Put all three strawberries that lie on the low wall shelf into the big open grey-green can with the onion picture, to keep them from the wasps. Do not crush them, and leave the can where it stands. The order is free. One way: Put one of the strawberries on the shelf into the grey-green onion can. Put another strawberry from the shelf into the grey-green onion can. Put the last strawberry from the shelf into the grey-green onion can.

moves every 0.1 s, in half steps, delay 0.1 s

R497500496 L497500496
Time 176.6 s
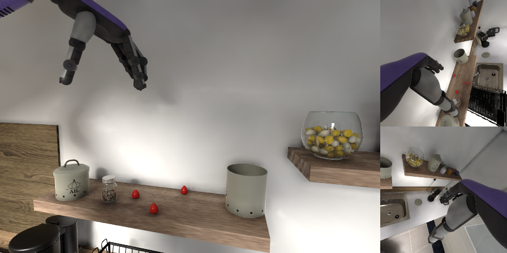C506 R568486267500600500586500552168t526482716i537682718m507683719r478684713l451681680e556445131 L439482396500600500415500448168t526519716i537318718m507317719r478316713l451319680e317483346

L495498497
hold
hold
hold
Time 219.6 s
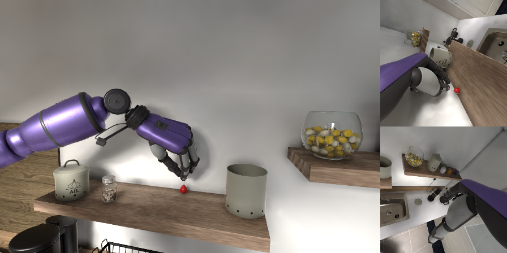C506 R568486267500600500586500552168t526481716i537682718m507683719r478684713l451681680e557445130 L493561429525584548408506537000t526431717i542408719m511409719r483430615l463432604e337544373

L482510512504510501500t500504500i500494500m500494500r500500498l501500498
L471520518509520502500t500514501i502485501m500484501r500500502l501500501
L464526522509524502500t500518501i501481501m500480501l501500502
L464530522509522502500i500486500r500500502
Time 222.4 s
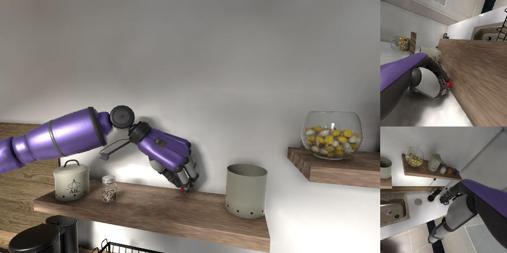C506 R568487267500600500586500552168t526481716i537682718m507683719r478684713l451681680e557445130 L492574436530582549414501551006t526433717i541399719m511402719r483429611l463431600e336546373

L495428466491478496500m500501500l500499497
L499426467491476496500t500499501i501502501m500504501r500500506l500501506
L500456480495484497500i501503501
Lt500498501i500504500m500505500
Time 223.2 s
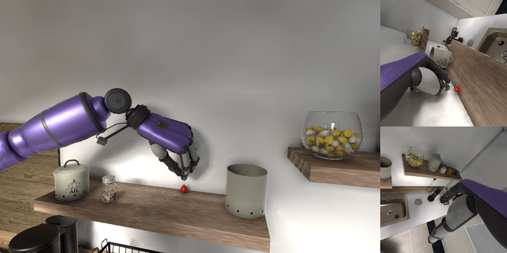C506 R568487267500600500586500552168t526481716i537682718m507683719r478684713l451681680e557445130 L492561430525584548407506537000t526429718i542408720m511409719r483429615l463431604e338545374

Lt500496499i499500499r500500495l500500496
Ll501500496
R498500498 L497502496r500500496l501499497
L494508501503500495500t500502500i500497500m500497500r500500499l501500499
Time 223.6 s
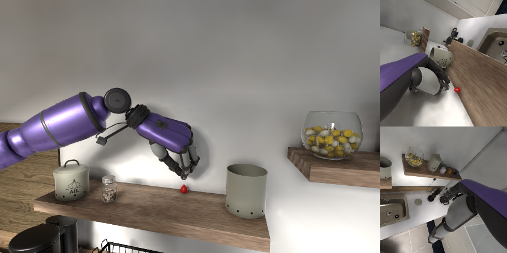C506 R569487267500600500586500552168t526481716i537682718m507683719r478684713l451681680e557445130 L493561430525584548407506537000t526427717i541407719m511409719r483429611l463431600e338545373

L491514506508498490500t500512500i501489500m500488500r500500503l500500502
L488518511513498485500t500519500i501484500m500482500l500500503
L488520509515498483500t500517500i500486500m500485500r499500504l500500503
L488522509514498481500t500509500r499500503l500501503
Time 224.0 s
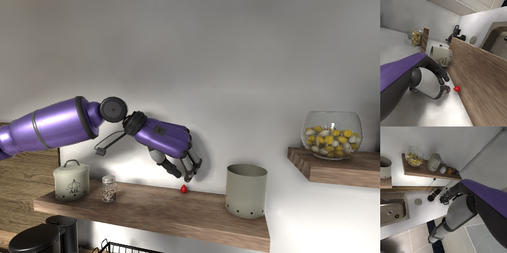C506 R568487267500600500586500552168t526481716i537682718m507683719r478684713l451681680e557445130 L493565432530577556407511536027t526444717i542392719m511392719r483429614l463431603e327534368

L490522510514498481500
L492518510513500483500r500500501
L491516508510502488500l501500500
L493508504507502492500
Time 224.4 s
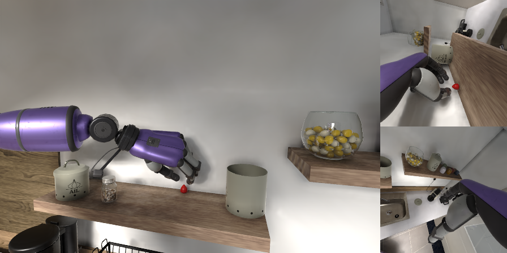C506 R569487266500600500586500552168t526481716i537682718m507683719r478684713l451681680e557445130 L493568435538568562408518535032t526447717i541389719m511389719r482430616l462432605e319522362

L494502499
hold
hold
hold
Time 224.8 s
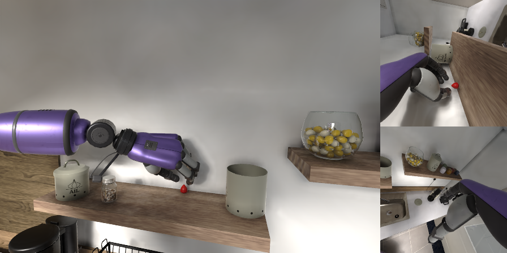C506 R568487267500600500586500552168t526481716i537682718m507683719r478684713l451681680e557445130 L493569436540566564409520536032t526447717i541389719m511389719r483430616l463432605e317519361

hold
L497498496
L497498495500500500500
hold
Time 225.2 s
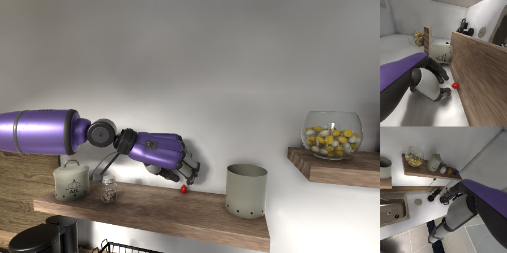C506 R568487267500600500586500552168t526481716i537682718m507683719r478684713l451681680e557445130 L493569435539567563409519536032t526447717i541389719m511389719r483430616l463432605e318519361

L497496496
hold
hold
L495516505
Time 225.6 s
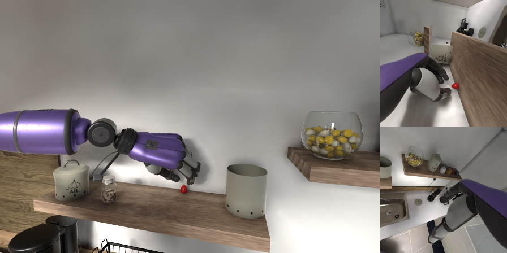C506 R569487267500600500586500552168t526481716i537682718m507683719r478684713l451681680e557445130 L493569435539567563409519536032t526447717i541389719m511389719r483430616l463432605e318520361

L496532509
L498538509
L497534507
L495526503
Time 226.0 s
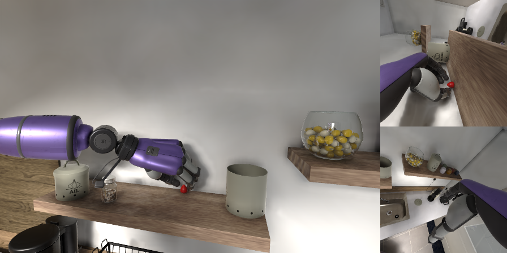C506 R569487267500600500586500552168t526481716i537682718m507683719r478684713l451681680e557445130 L493577438539567563409519536032t526447717i541389719m511389719r483430616l463432605e319521362

L494516499
L495506497
hold
L496500499
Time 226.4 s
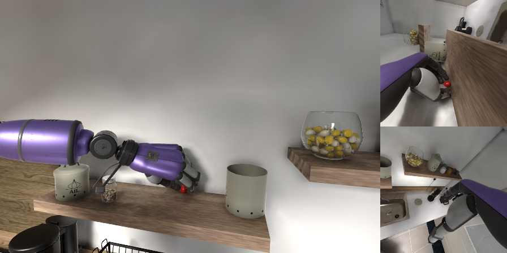C506 R568487266500600500586500552168t526481716i537682718m507683719r478684713l451681680e557445130 L493579438539567563409519536032t526447717i541389719m511389719r483430616l463432605e319521362

Lt501497500i500502500m500503500
Lt501496500i500503500m500504500
Lt501496500m500504500
Lt500496500i500503500m500504500
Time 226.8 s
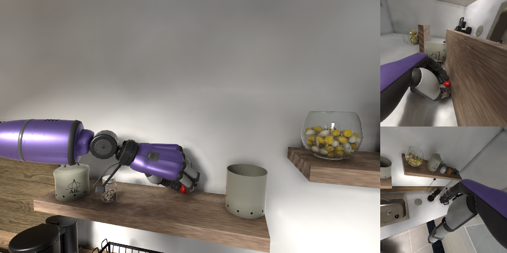C506 R569487267500600500586500552168t526481716i537682718m507683719r478684713l451681680e557445130 L493579438539567563409519536026t526444717i541391719m511393719r483430616l463432605e319521362

Lt500497500i500503500m500504500
Lt500497500i500504500m500504500
Lt500497500i500504500m500504500
Lt500501500i501500500m500504500
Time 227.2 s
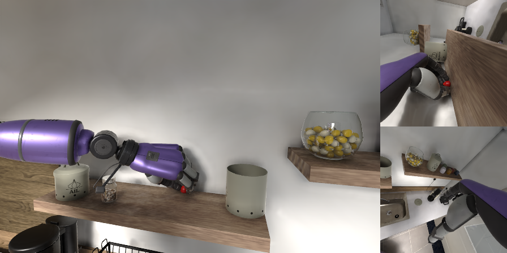C506 R569487267500600500586500552168t526481716i537682718m507683719r478684713l451681680e557445130 L493579438539567563409520536019t526441717i541393720m511398719r483430616l463432605e319521362

Lm500504500
Lm500504500
Lm500504500
Lt500499500i499501500m500499500
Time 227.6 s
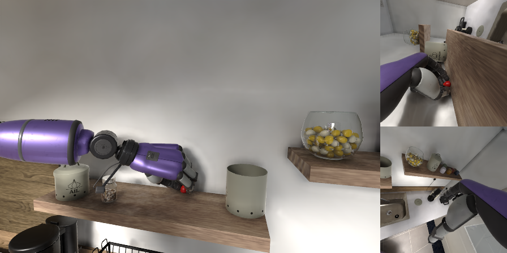C506 R569487267500600500586500552168t526481716i537682718m507683719r478684713l451681680e557445130 L493579438539567563409520536018t526442718i542392720m511403719r483430616l463432605e319521362

Lt500496499i499502499m500500499r500500497l501499497
Lr500500495l501499495
Lr500500495
Li500502500r500499495l500499496
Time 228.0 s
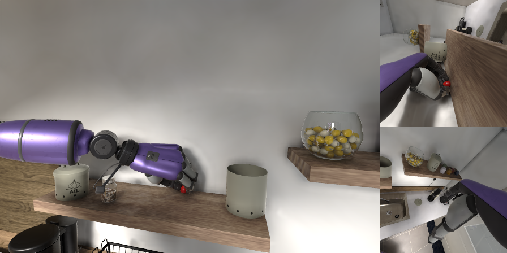C506 R569487267500600500586500552168t526481716i537682718m507683719r478684713l451681680e557445130 L493579438539567563409520536017t526440717i541393719m511402719r483430612l463431601e319521362

Lr500499496l500499497
Lr500498497l500499497
hold
hold
L495496497
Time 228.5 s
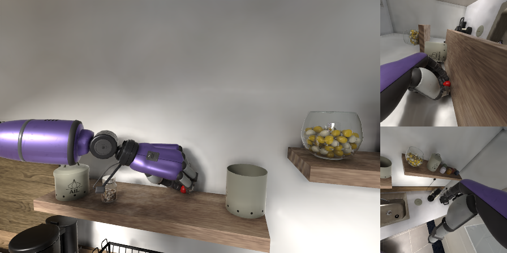C506 R569487267500600500586500552168t526481716i537682718m507683719r478684713l451681680e557445130 L493579438539567563409520536016t526440717i541393719m511402719r483428607l462429596e319521362

L495490497
L496476493498498500500
L498462488496494501500
L502440479492490500500
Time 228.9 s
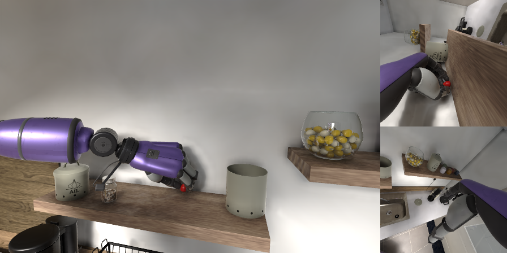C506 R569487267500600500586500552168t526481716i537682718m507683719r478684713l451681680e557445130 L493575437537568563408520533016t526440717i541393719m511402719r483428607l462429596e319521362

L506426472487484499500
L512424471487482499500
L519432474487480499500
L523438475487480497500
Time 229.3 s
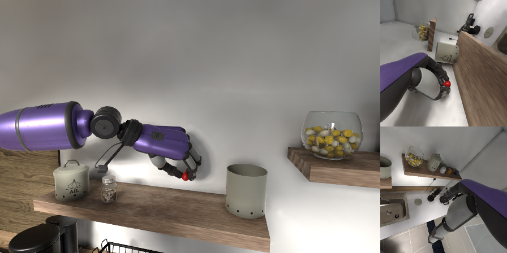C506 R568487266500600500586500552168t526481716i537682718m507683719r478684713l451681680e557445130 L495562432530574560405522521016t526440717i541393719m511402718r483428607l462429596e321525364

L527448474487482497500
L533454473489484496500
L537458470489482498500
L542460469487480499500
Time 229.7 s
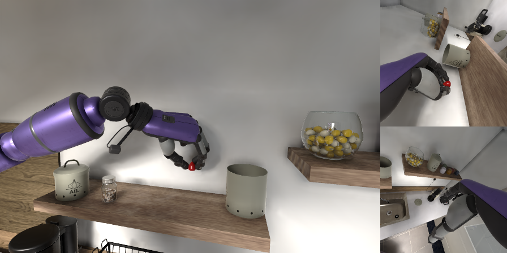C506 R568487267500600500586500552168t526481716i537682718m507683719r478684713l451681680e557445130 L503550426522581554403526501016t526440717i541393719m511402719r483428607l462429596e344551375

L550460467487480499500
L560462463485478499500
L567462461484476499500
L577464457484476499500
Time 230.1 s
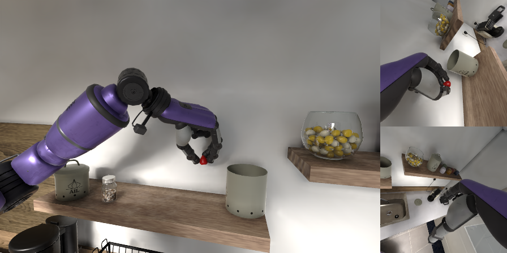C506 R568487267500600500586500552168t526481716i537682718m507683719r478684713l451681680e557445130 L515543419514588546405525480016t526440717i541393719m511402718r483428607l462429596e375559381

L581466456484474499500
L587472457484474499500
L594476460483474497500
L592490470485476497500
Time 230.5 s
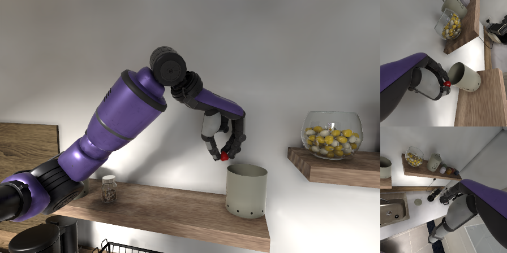C506 R569487267500600500586500552168t526481716i537682718m507683719r478684713l451681680e557445130 L530538411507594534411521459016t526440717i541393719m511402718r483428607l462429596e400556381

L583508485489480498500
L561522499493486497500
L533528511497492496500
L511522514501496496500
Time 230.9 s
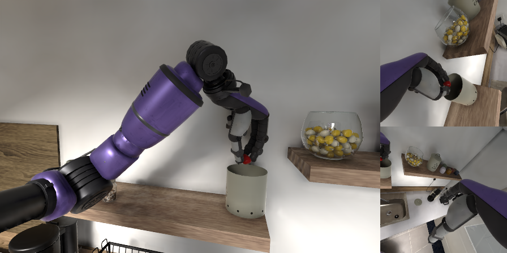C506 R569487266500600500586500552168t526481716i537682718m507683719r478684713l451681680e557445130 L546540409502597524419515444016t526440717i541393719m511402719r483428607l462429596e423552377

L499512504
L497502496
hold
L501500496
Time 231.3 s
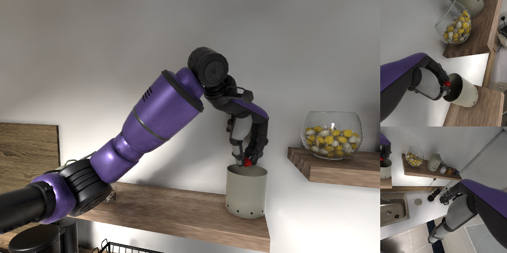C506 R568487267500600500586500552168t526481716i537682718m507683719r478684713l451681680e557445130 L547542411503597525420517443016t526440717i541393719m511402718r483428607l462429596e423554376

hold
hold
L500500498
hold
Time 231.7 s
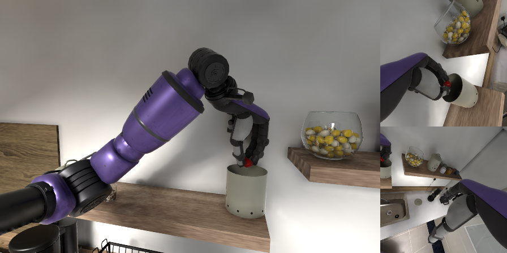C506 R569487267500600500586500552168t526481716i537682718m507683719r478684713l451681680e557445130 L547543411503597525419517443016t526440717i541393719m511402718r483428607l462429596e423555376

hold
hold
hold
L496514499498500498500
L496530499
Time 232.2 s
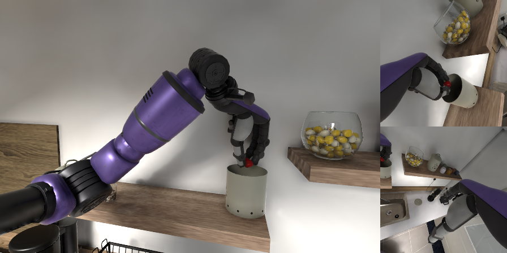C506 R569487267500600500586500552168t526481716i537682718m507683719r478684713l451681680e557445130 L547543411503597525419517443016t526440717i541393719m511402718r483428607l462429596e423555376

L496542501
R496498499 L496544501e501524496
L496536499498500500500
L495524497t500499500
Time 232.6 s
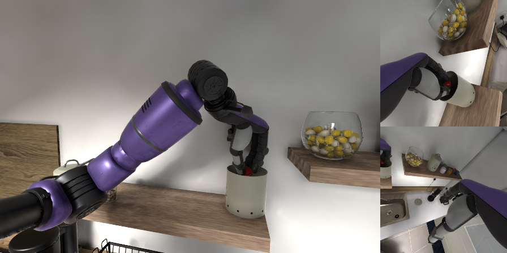C506 R569487267500600500586500552168t526481716i537682718m507683719r478684713l451681680e557445130 L547553411503597524420517443016t526440717i541393719m511402718r483428607l462429596e418561377

L497510496i500501500
Lt500501500i500499500m500499500
Lt500502500i500497500m500497500
Lt500503500i500497500m500497500
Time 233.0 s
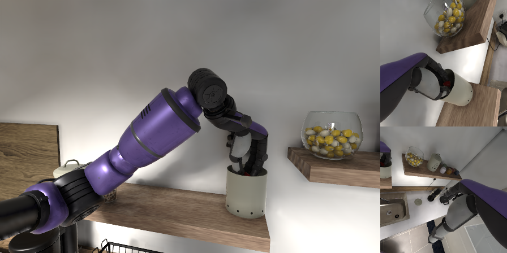C506 R568487267500600500586500552168t526481716i537682718m507683719r478684713l451681680e557445130 L547555411503597524420517443017t526441717i541393719m511402718r483428607l462429596e418562377

Lt500501500i500499500m500492500r500501503l500501503
Lt500501500i500502500
Lr500501503
Lt501501500l501500501
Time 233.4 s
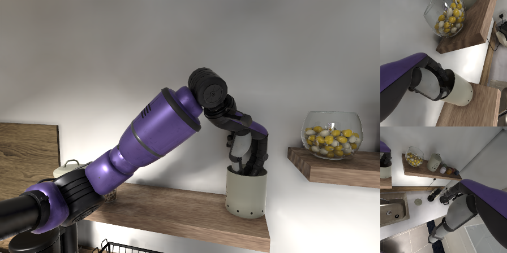C506 R568487267500600500586500552168t526481716i537682718m507683719r478684713l451681680e557445130 L547555411503597523419516443023t526442717i541391719m511394718r483429609l462430599e418561377

Lm500499501
Lm500498501
hold
Lt500502501
hold
L497496496m500498501
hold
Lm500498501
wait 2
L496482499t500495500i500505500m500505500r500501505l501501505
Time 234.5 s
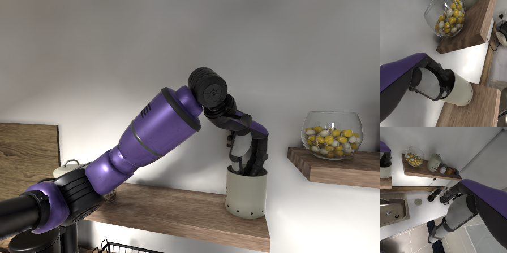C506 R568487267500600500586500552168t526481716i537682718m507683719r478684713l451681680e557445130 L547555411503597523419516443024t526443718i541393719m511393719r483429610l462431600e418561377

L495464497t500505500i500496500m500495500r500500504l500500503
L496442489t500514500i500487500m500486500r500500504l500500503
L493428477t500522500i500478500m500478500l501500501
L488416462t500518500i500482500m500482500l501501501
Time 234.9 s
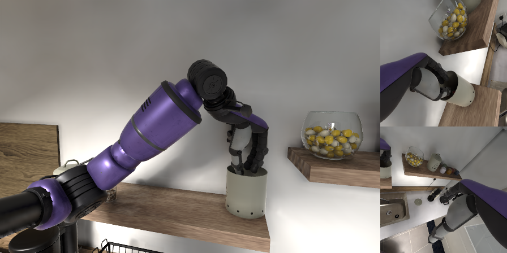C506 R568487267500600500586500552168t526481716i537682718m507683719r478684713l451681680e557445130 L547548410503597523419516443034t526448718i541388719m511388719r483429615l462431603e421558377

L484416444
L480428425
L478444413i500499500e535464491
L479460410e510452500
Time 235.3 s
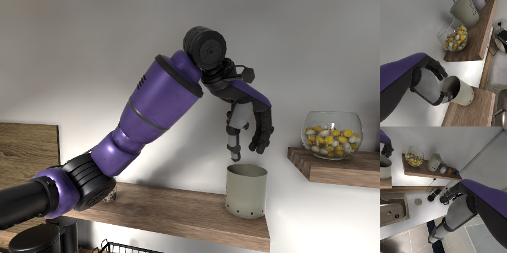C506 R568487267500600500586500552168t526481716i537682718m507683719r478684713l451681680e557445130 L544531399504597524420517443069t526466718i541370719m511370719r483430616l463432604e427549376

Re511516522 L479472419e495442503
L481482437e493450504
Re516506517 L487486458e496462501
L491500477e505484497
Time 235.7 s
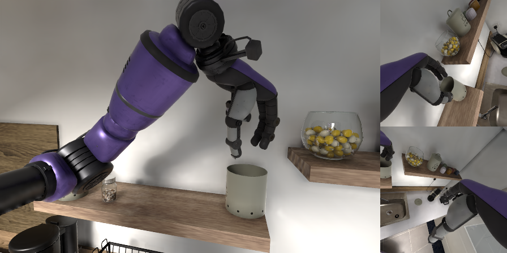C506 R569486267500600500586500552168t526481716i537682718m507683719r478684713l451681680e557444130 L540524381504596526420519443070t526466718i541370719m511370719r483430616l463432604e422536378

Re511524524
L500500500
hold
hold
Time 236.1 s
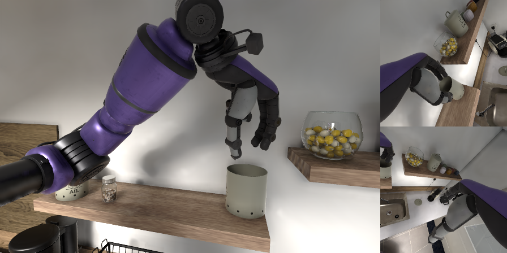C506 R569486267500600500586500552168t526481716i537682718m507683719r478684713l451681680e557445130 L540524380504597524420517443070t526466718i541370719m511370719r483430616l463432604e421534378

hold
hold
hold
hold
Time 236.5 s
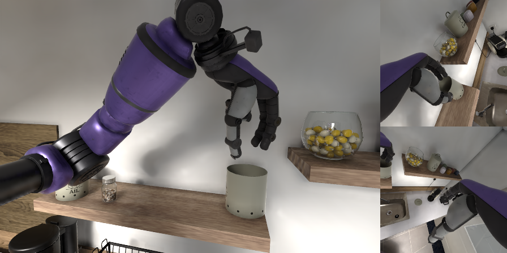C506 R568487267500600500586500552168t526481716i537682718m507683719r478684713l451681680e557445130 L539525379503597524419517443070t526466718i541370719m511370719r483430616l463432604e421534378

hold
hold
hold
hold
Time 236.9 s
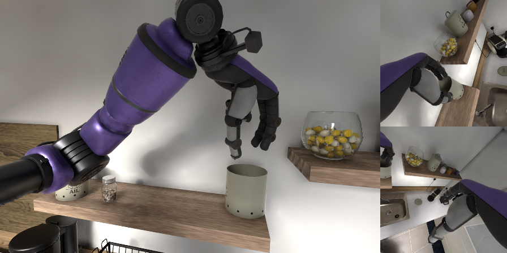C506 R568487266500600500586500552168t526481716i537682718m507683719r478684713l451681680e557445130 L539525379503597523419517443070t526466718i541370719m511370719r483430616l463432604e421534378

hold
hold
hold
hold
